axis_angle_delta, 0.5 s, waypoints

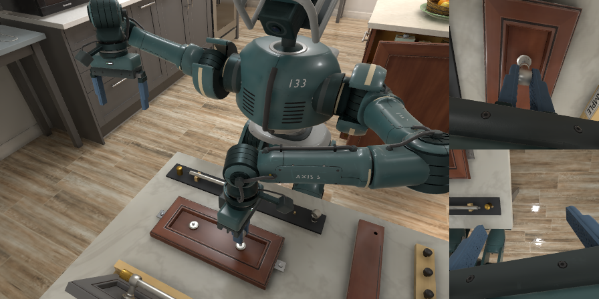R 335 -326 238, 13 4 -99, 24 -97 -1, 110. L 446 63 65, -1 0 -100, 100 -6 -1, 16. Base. Camera 785 215 627, -67 -37 -65, -47 88 -2

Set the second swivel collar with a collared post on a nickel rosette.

right position: 0.0 0.0 0.0
left position: 0.0 0.0 -1.4; rotation: 0.19 0.25 -0.95 0.1; gripper: 0.9
base: 0.0 0.0 0.0
